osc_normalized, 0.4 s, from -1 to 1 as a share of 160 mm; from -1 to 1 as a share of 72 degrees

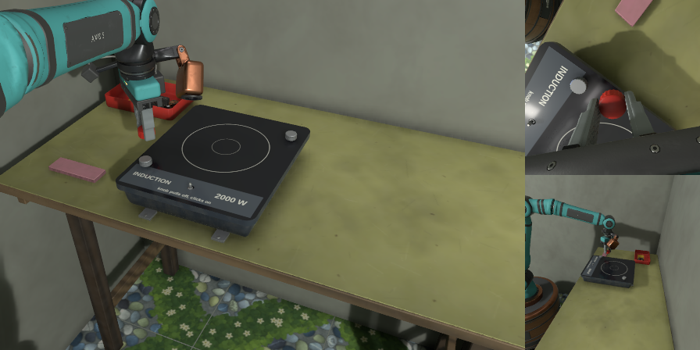R 622 406 112, 0 0 -100, 27 96 0, 33. Base. Camera 175 -365 639, 57 56 -59, 71 -70 1

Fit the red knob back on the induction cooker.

[-0.048, -0.542, -0.002, 0.000, -0.005, 0.325, 0.58, 0.000, 0.000, 0.000]
